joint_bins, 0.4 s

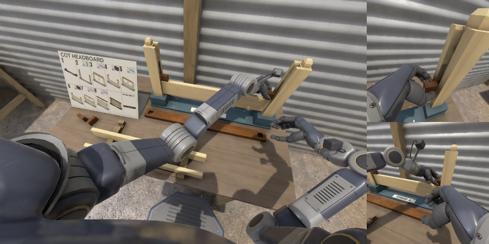R joints 28 12 12 110 56 -94 -12, 451 -245 905, 17 62 -77, 97 1 22, 31, tips 15 24 124, 21 70 125, 4 70 125, -12 70 122, -27 72 109. L joints -32 57 -3 40 12 -41 47, 652 -238 893, 3 -71 -70, -100 -2 -2, 23, tips 15 -28 124, 24 -66 126, 6 -65 125, -10 -42 58, -22 -41 53. Torso joints 531. Base. Camera 102 16 1379, 53 14 -83, 25 -97 0

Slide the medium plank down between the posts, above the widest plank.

128 128 128 128 128 128 128 82 128 128 128 128 128 128 128 128 128 128 128 128 128 128 128 139 120 130 164 134 98 121 82 128 132 129 128 126 128 128 124 128 128 131 131 128 129 129 128 128 128 128
